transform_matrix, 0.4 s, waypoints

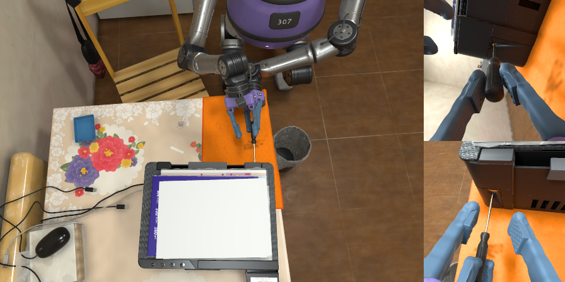R 659 -207 174, 78 16 -60, -7 -94 -34, 36. L 613 -174 86, 100 -8 0, -4 -47 -88, 15. Camera 1012 -321 1142, -32 0 -95, 7 100 -2
right matrix: 0.619 -0.069 0.783 0.659 -0.308 -0.937 0.161 -0.207 0.723 -0.341 -0.601 0.174; gripper: 0.036
left matrix: -0.071 -0.037 0.997 0.613 -0.877 -0.473 -0.080 -0.174 0.475 -0.880 0.002 0.086; gripper: 0.015

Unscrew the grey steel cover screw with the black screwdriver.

right matrix: 0.619 -0.069 0.782 0.659 -0.309 -0.937 0.161 -0.207 0.722 -0.341 -0.602 0.174
left matrix: -0.070 -0.038 0.997 0.615 -0.855 -0.512 -0.080 -0.174 0.513 -0.858 0.003 0.085; gripper: 0.000
